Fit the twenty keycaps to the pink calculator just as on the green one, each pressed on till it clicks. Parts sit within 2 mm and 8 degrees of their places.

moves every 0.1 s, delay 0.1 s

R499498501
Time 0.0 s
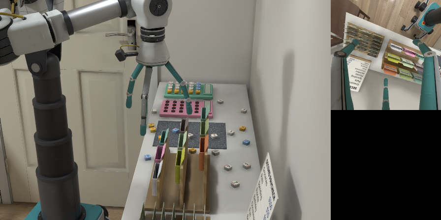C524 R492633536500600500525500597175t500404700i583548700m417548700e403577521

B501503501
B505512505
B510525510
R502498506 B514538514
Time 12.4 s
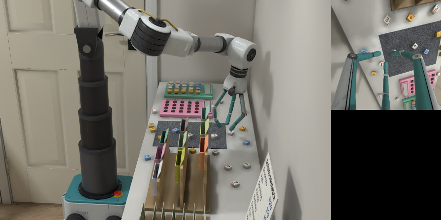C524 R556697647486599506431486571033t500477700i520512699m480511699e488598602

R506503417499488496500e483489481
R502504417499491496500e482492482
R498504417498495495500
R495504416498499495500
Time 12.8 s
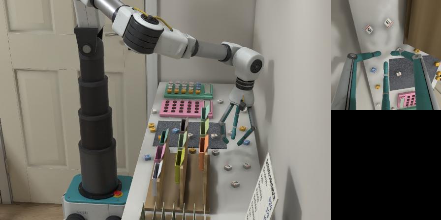C524 R559698620489599504421489561033t500476700i520512699m480511699e483595596

R492504417497503494500
R489504419497507494500
R488505426497509494500
R488507436498509495500
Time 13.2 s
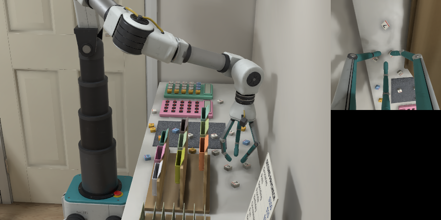C524 R558700594494600502421494562033t500477700i520512699m480511699e475593590

R490510453498507496500
R493511469499505497500
R496510483e502502502
R497507493499502499500e504502503
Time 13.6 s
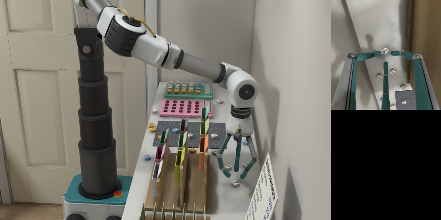C524 R555703576499600501427499568033t500476700i520512699m480511699e471594588

R499503498
hold
hold
hold
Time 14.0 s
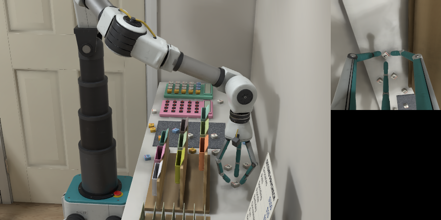C524 R555706574500600500428500569033t500477700i520512699m480511699e471594588

R499500502500502500500
R499501502500504500500
R499504502
R499507502
R499508502
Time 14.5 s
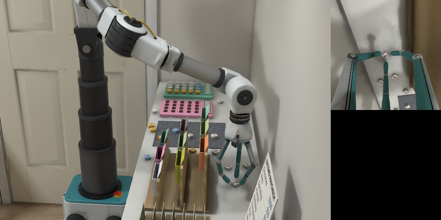C524 R555707574500600500430500572033t500477700i520512699m480511699e472594588

R499508502
hold
R499502501
hold
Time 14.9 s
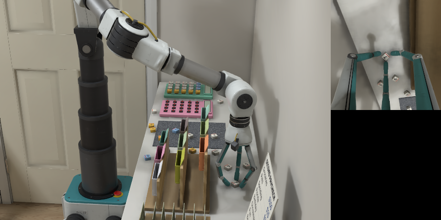C524 R555709574500600500430500572033t500477700i520512699m480511699e472596589

hold
hold
Rt500503500i498499500m501499501
Rt500505500i496497500m503498501
Rt500505500m504498500
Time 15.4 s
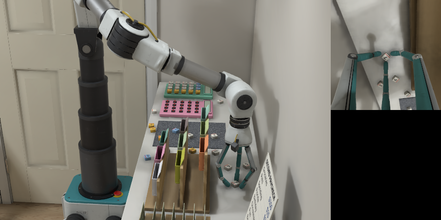C524 R555710574500600500430500572029t500479700i518511699m481511700e472596590

Rt500505500i496498500m505497500
Rt500505500i496498500m505497500
Rt500505500i496498500m501500500
Rt500502499i496498499m504498498
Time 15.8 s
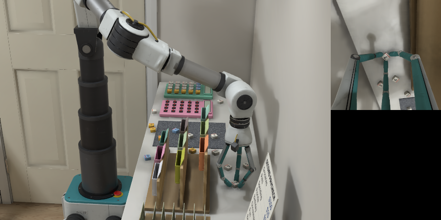C524 R555710574500600500430500572022t500484700i516509700m484509700e472596590

hold
Rm505497498
R498496501m504498499
R499493503
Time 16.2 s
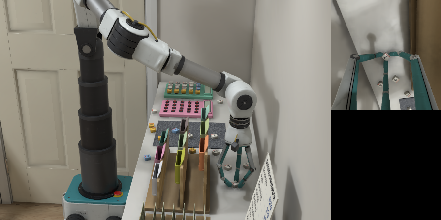C524 R555710574500600500430500572022t500483699i516509700m485509699e472596590

R500486508500501500500
R502481516
R505479533500502502500
R507480549499503503500
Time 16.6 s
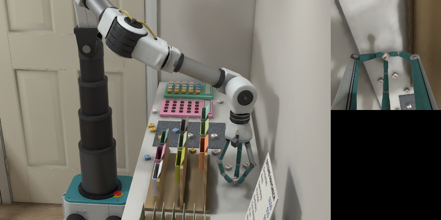C524 R555706577500600500431500572022t500483699i516509700m484509700e472595589

R509483567499505504500
R510485577499506504500e519501512
R508486583499507504500e522502515
R504487585500509504500e520502515
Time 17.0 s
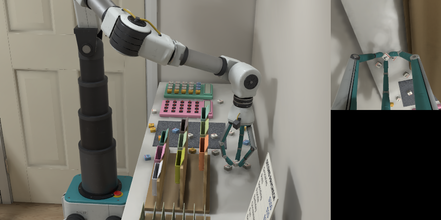C524 R558701596496600500435498576022t500483699i516509700m484509700e474594590

R498488587500510503500
R494489587500510502500
R489490586499510501500
R485491585499510500500
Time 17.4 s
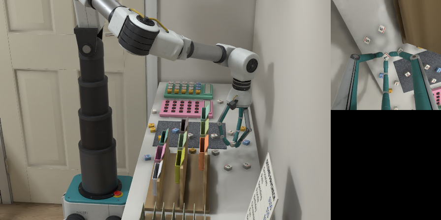C524 R558698623493600500443496582022t500483699i516509700m484509700e480595594

R481492585499511500500
R478493585500511499500e513510516
R476494584500510499500
R474495583500510499500
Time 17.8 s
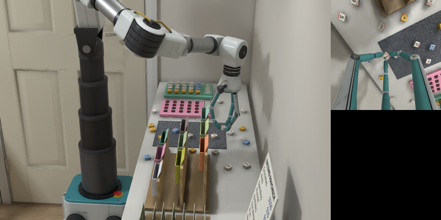C524 R553696649493600499453498588022t500483699i516509700m484509700e484598599

R473496583500510499500
R472497583500510498500
R471498583500510498500
R471499582500509498500
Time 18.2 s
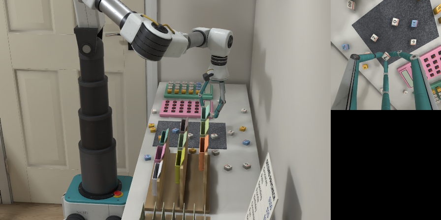C524 R545695675495600499462499593022t500483699i516509700m484509700e489603607

R470501582501509498500
R470501582501509498500e517522544
R469502582501509498500
R470502580500509498500
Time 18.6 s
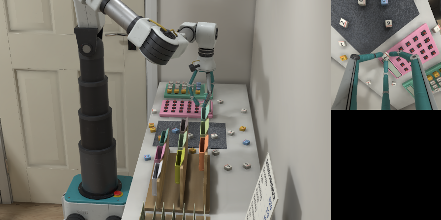C524 R536696701497600500472499596022t500483699i516509700m484509700e495611619

R473503574500508498500
R476505565500507498500
R482508549501505498500
R487509534501504498500
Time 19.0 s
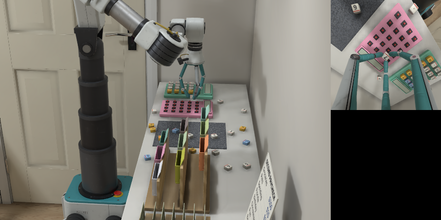C524 R529697723499600500480500598022t500483699i516509700m484509700e499618636

R492510519i496499498m503497499
R496508509
R498506504
hold
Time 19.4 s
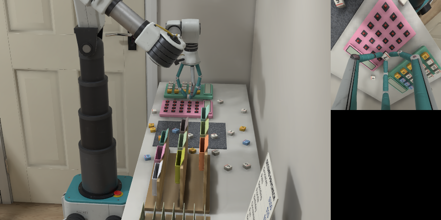C524 R526700730500600501483499599022t500483699i515509699m484508700e499621642

R499502501
hold
Ri498498499m504499499
hold
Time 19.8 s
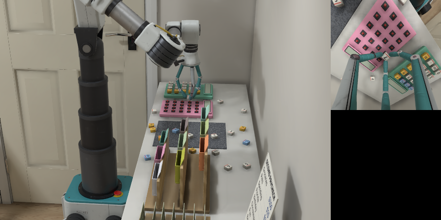C524 R526701730500600501483499598022t500483699i515509699m484508700e499622642

hold
R500499500499499500500
R500500499
R500501499
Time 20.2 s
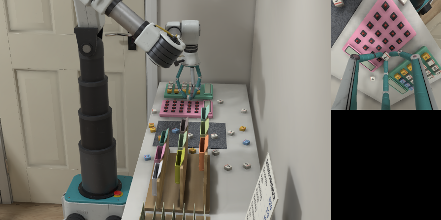C524 R526701730500600501482499598022t500483699i516508699m484509700e499622642

R499502500
R499503500
R499504501
R499504501
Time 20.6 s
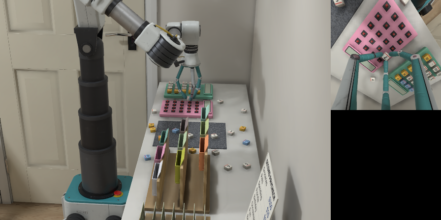C524 R526702729500600500482500598022t500483699i516508699m484509700e499622642

R499504501
R499504501
R499504501
Ri496500500
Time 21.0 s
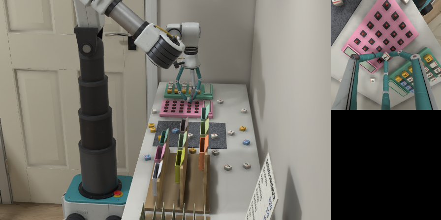C524 R527704729500600500482500598022t500483699i516508699m484509700e498623643

R499502501
hold
hold
hold
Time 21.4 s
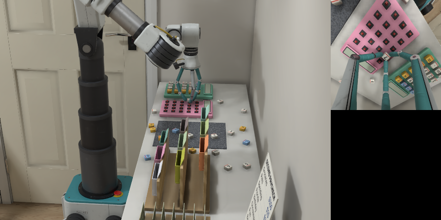C524 R526704729500600500482500598022t500483699i515509700m484509700e498623643

Ri498499499m503499499
Rt500501500i499500500m501500500
Rt500499500i501500500m499500500
Rt500498500i501501500m499501500
Rt500498500i502501500m498501500
Rt500498500
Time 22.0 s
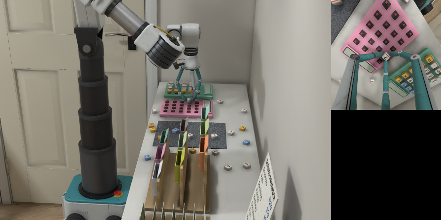C524 R526704729500600500482500598026t500482699i517510700m483510700e498623643

hold
R499496501t500499500
R499492501t500499500
R498488500m501500500
R497487498
